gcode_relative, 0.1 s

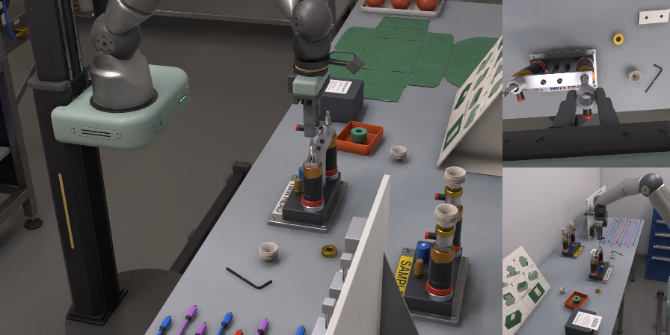R 565 -210 231, 0 0 -100, 1 -100 0, 27. Base. Camera 940 -1644 999, -29 82 -50, 95 31 -4

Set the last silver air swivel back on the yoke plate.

G91 G1 X0.0 Y0.6 Z-0.7 A0.0 B0.0 C0.0 S0.1
